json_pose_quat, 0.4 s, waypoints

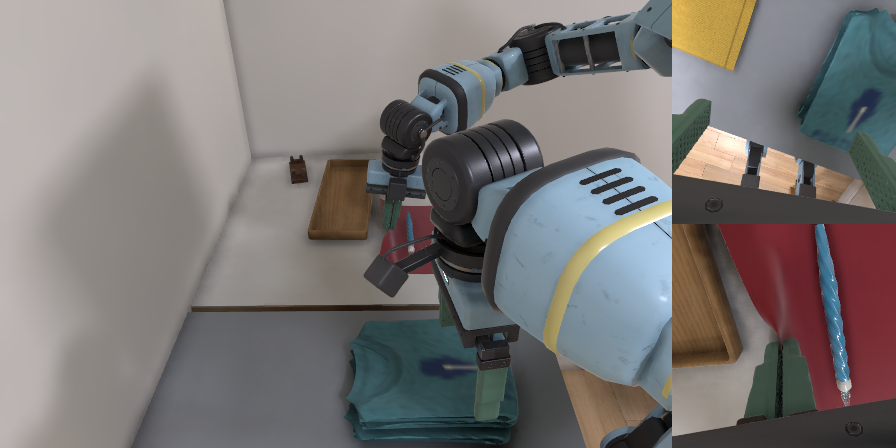R 463 -439 38, 15 -3 -99, -97 19 -16, 2. L 484 92 229, 0 0 -100, 0 -100 0, 110. Base. Camera 622 465 656, -5 -83 -56, -99 11 -8
{"right": {"position": [0.463, -0.439, 0.038], "rotation": [0.051, -0.635, 0.768, -0.060], "gripper": 0.002}, "left": {"position": [0.484, 0.092, 0.229], "rotation": [0.000, 1.000, 0.000, 0.000], "gripper": 0.110}, "base": [0.000, 0.000, 0.000]}

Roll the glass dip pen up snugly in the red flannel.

{"right": {"position": [0.422, -0.432, 0.043], "rotation": [0.136, -0.622, 0.754, -0.162], "gripper": 0.000}}
